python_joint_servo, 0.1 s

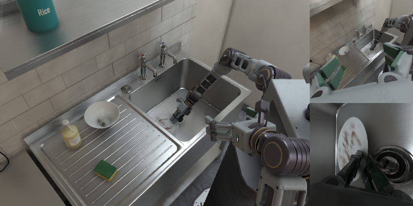R joints 26 69 -94 64 33 30 -57, 392 -567 33, 59 34 -73, -63 -37 -68, 10. L joints 76 47 -20 134 -68 84 18, 320 64 859, 24 -80 -55, -96 -28 -1, 112. Torso joints 451. Camera 523 494 1414, 0 -66 -75, -100 -1 1
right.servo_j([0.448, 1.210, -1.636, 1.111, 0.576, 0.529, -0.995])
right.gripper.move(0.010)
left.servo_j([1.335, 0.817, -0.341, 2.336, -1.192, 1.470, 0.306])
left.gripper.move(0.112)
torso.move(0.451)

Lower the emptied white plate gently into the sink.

right.servo_j([0.466, 1.191, -1.656, 1.097, 0.547, 0.495, -0.960])
right.gripper.move(0.000)
left.servo_j([1.336, 0.815, -0.344, 2.333, -1.194, 1.471, 0.306])
